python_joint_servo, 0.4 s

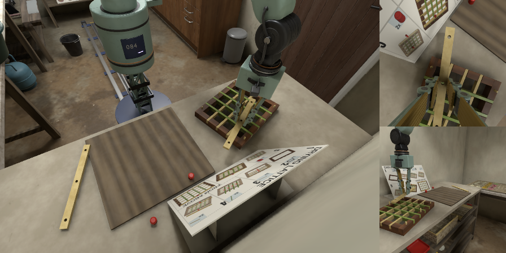R joints -15 51 96 -1 33 76, 827 205 107, 0 -1 -100, -87 -49 1, 23. Torso joints 222. Camera 1128 -228 680, -51 32 -80, 49 87 3
arm.servo_j([-0.256, 0.898, 1.681, -0.021, 0.570, 1.334])
arm.gripper.move(0.023)
torso.move(0.222)

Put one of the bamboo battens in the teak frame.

arm.servo_j([-0.357, 0.943, 1.567, -0.009, 0.630, 1.618])
arm.gripper.move(0.000)
